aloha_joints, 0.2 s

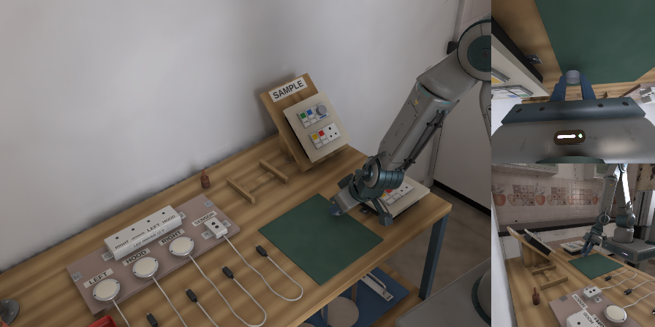R joints -5 19 14 142 -142 17 151, 481 108 39, 56 6 -83, -10 99 0, 27. Torso joints 462. Base. Camera -208 698 886, 71 -35 -61, -51 -86 -9
[-0.093, 0.331, 0.238, 2.470, -2.472, 0.301, 2.633, 0.24, 0.462, 0.000, 0.000, 0.000]

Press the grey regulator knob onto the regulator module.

[0.052, 0.300, 0.341, 2.469, -2.661, 0.233, 2.652, 0.14, 0.462, 0.000, 0.000, 0.000]
